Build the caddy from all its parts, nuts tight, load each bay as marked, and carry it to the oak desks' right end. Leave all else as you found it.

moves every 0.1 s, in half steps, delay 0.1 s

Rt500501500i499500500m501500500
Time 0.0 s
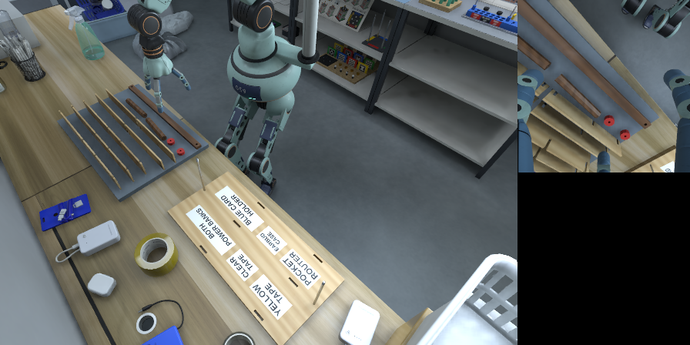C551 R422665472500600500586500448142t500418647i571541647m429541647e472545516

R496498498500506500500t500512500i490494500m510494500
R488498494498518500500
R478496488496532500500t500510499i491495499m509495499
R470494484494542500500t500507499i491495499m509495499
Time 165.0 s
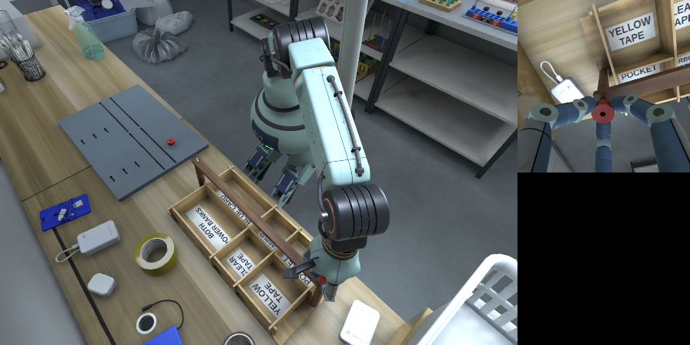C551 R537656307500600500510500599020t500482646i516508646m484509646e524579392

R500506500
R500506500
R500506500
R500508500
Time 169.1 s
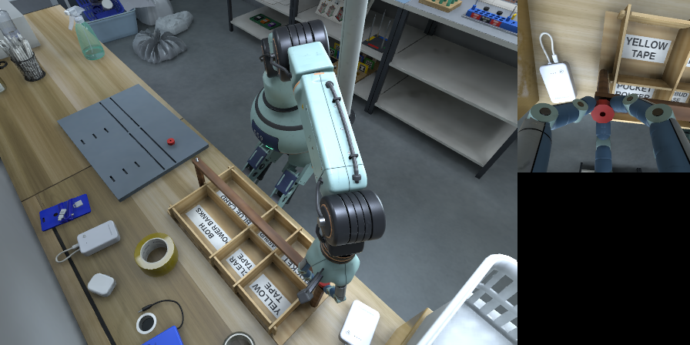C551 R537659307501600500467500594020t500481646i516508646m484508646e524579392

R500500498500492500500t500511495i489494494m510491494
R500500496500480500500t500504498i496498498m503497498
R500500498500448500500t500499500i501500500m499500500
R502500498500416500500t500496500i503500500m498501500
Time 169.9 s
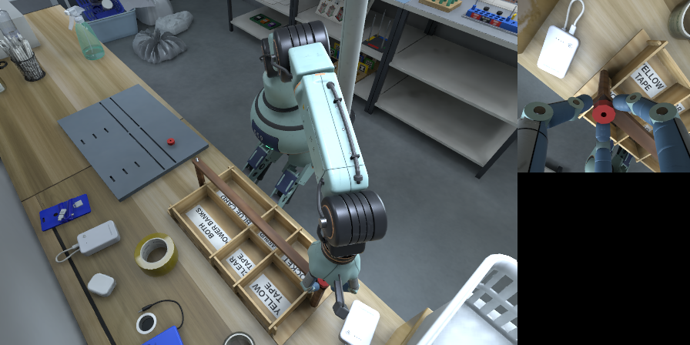C551 R537659306500600500407500536032t500475646i521511646m479512646e524580391

R500500500500396500500
R500500500500396498500
R500500500500396498500
R500500500498394500500
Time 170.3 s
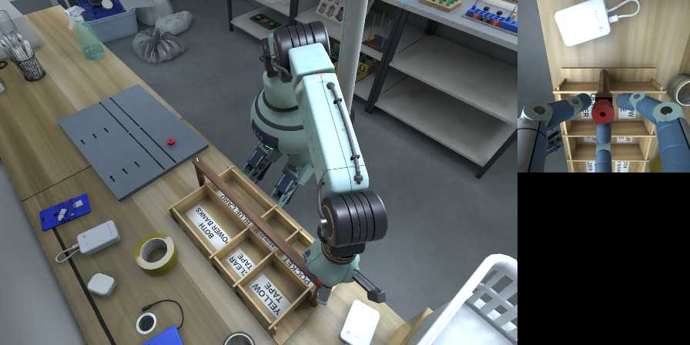C551 R537659306501600501408501461034t500475647i522512646m478512647e524580391

R500500500498396500500
R500500500500396500500
R500500500500396500500
R500500500500394500500
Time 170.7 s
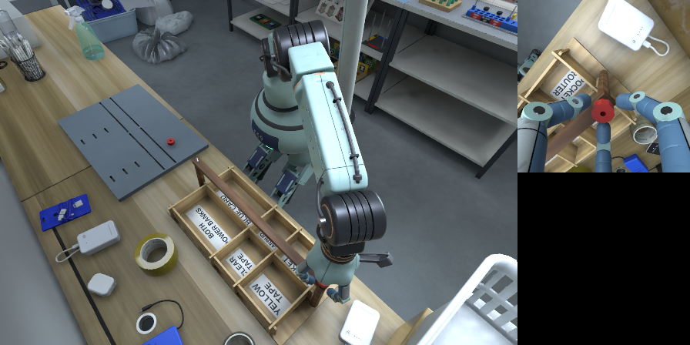C551 R537659306500600500462500407034t500475647i522512646m478512647e524580391

R500500500500396500500
R500500500500396500500
R500500500500396500500
R500500500500396500500
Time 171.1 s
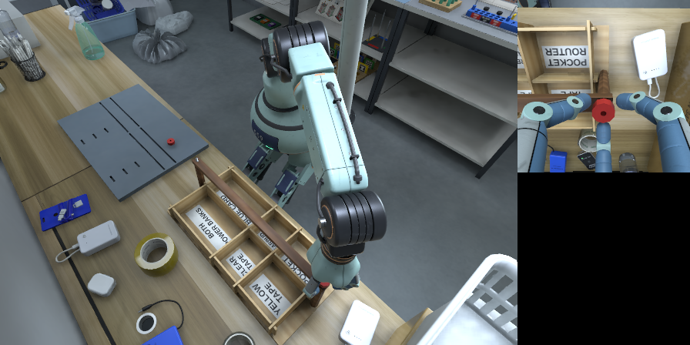C551 R537659306500600500547500412034t500475647i522512646m478512647e524580391

R500500500500396500500
R500500500500396500500
R500500500498396500500
R500500500498396500500
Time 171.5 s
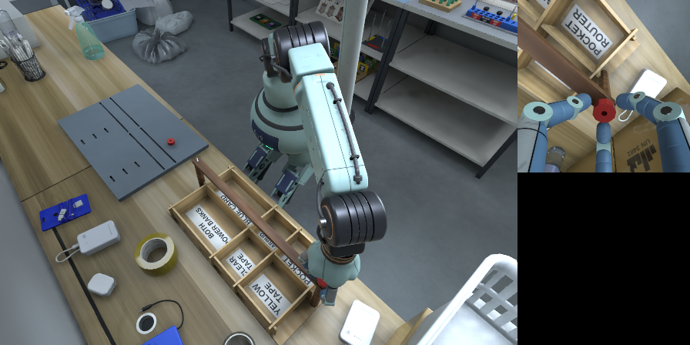C551 R537659306500600500592500461034t500475647i522512646m478512647e524580391

R500500500500394500500
R500500500500396500500
R500500500500396500500
R500500500500396500500
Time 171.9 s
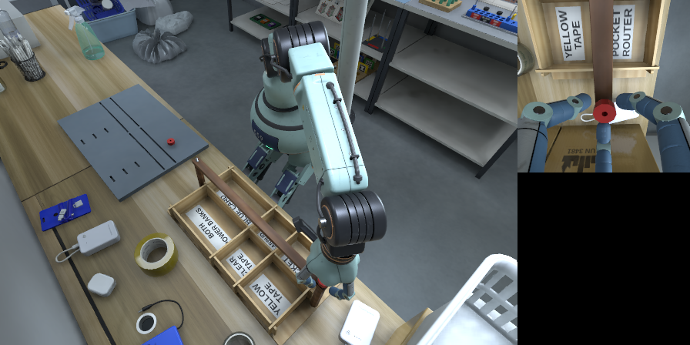C551 R537659306501600500593499537034t500475647i522512646m478512647e524580391

R500500500500396500500
R500500500500396500500
R500500500498394500500
R500500500498404500500
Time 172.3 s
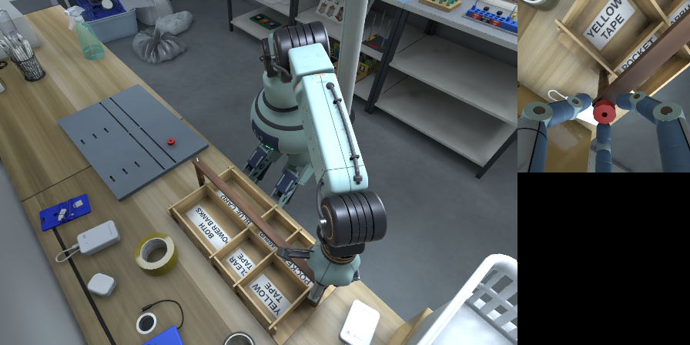C551 R537659306500600500531500595034t500475647i522512646m478512647e524580391

R500500500500440500500
R500500500500476500500
hold
hold
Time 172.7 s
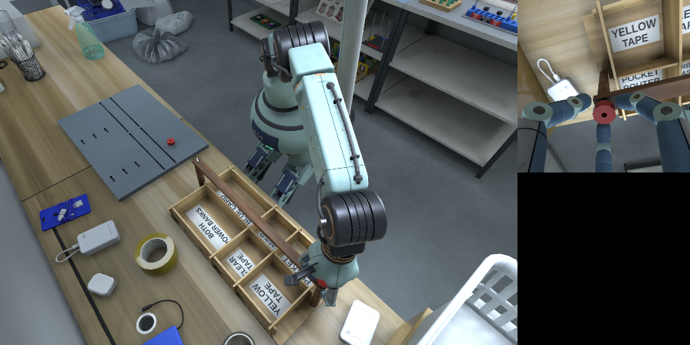C551 R537659306500600500503500600034t500475647i522512646m478512647e524580391

R500500500500504500500t500506500i496498500m505498500
R500500500500508500500
R500500500500514500500t500506500i496498500m505497500
R500500500500528500500t500504500i496498500m505497500
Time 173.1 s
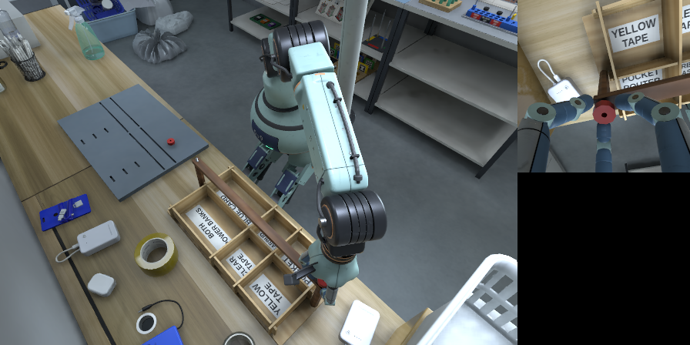C551 R537659306500600500509500600025t500480647i519511646m482511647e524580391

R500500500500562500500i496498500m501499500
R500500500502592500500t500504498i497498498m504497498
R500502500502606500500t500508496i491496496m509493495
R500502500500610500500t500512494i486493492m515490491
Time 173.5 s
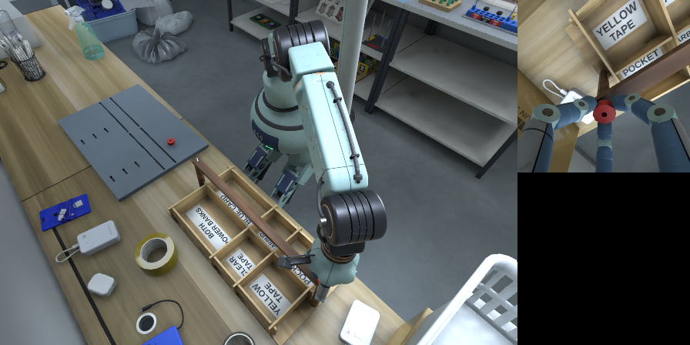C551 R537659306500600501556499583022t500482647i518509647m483511647e524580391

R500500500500612500500t500513494i484492492m516489491
R500500500500612500500m515489491
R502498500500610500500i484494492
R502498500500610500500
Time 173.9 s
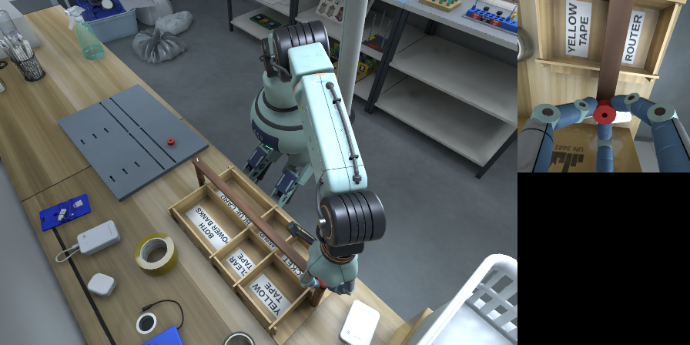C551 R537659306500600500599500515020t500483646i517508646m485511646e524580391

R500498498500612500500
R500498498500612500500
R500498498500610500500
R500498498500612500500
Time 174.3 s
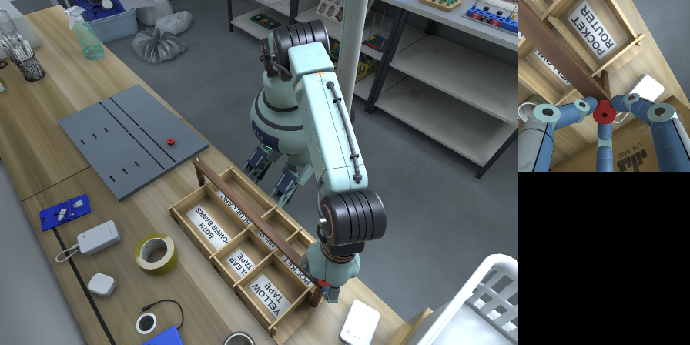C551 R537659307500600500578500438020t500483646i517508646m485510646e524580391

R500498498500612500500
R500498498500612498500i483495492m514488491
R500498500500610498500
R500498500500610500500
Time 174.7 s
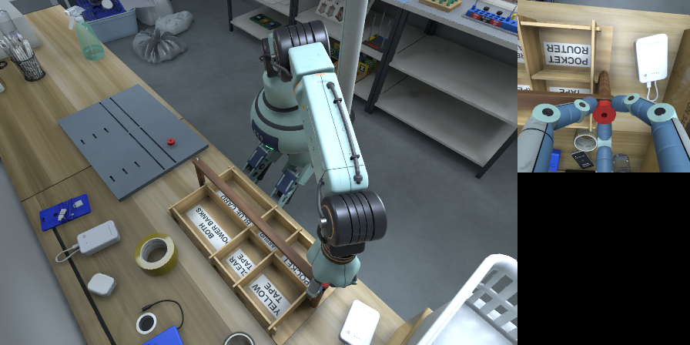C551 R537659306501600500506500400020t500483646i516509646m484510646e524580391

R500498500502610500500
R500498500502610500500
R498498500500612500500
R498498502500612500500
